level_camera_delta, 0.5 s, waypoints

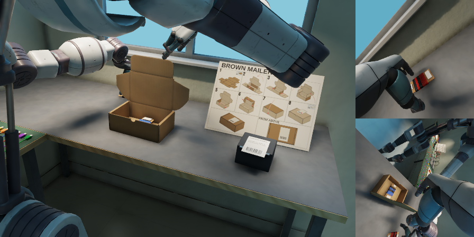R -5 246 1070, -37 78 49, -62 19 -76, 45, tips 21 13 153, 21 102 155, 9 55 93. L -234 509 1359, -14 99 5, -29 0 -96, 61, tips 21 -2 153, 21 -113 155, 9 -55 93. Base. Camera 575, 2 44 90, 100 -5 0

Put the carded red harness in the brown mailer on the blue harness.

R501500501500500500501t500499501i499500500m500500500 L509544532500500500472t500480500i500521500m500500500 B500500500
